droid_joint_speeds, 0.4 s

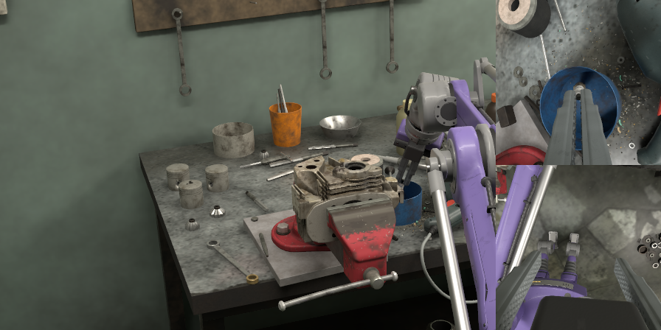R joints -10 13 41 -1 82 10, 400 -109 1277, 0 0 -100, 0 -100 0, 80. L joints -18 56 88 -15 55 167, 755 -33 898, 50 3 -87, -51 -80 -31, 5. Torso joints 285. Camera -617 589 1576, 90 -20 -39, -25 -97 -7

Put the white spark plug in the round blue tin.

[0.00, 0.01, 0.00, 0.00, 0.00, 0.00, 0.00, 0.04, -0.22, 0.34, 0.03, -0.01, -0.05, 1.00, 0.000]
